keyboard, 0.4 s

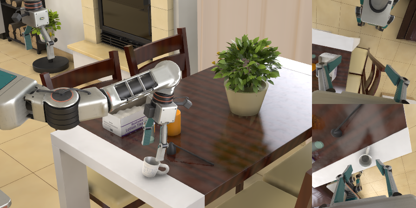R -36 865 1460, -20 98 1, 46 11 -88, 85. L -465 680 1877, 0 100 0, -69 0 72, 144. Camera 967, -1 43 90, 100 3 0

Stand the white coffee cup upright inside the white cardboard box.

R> a2 f9 s1 j1
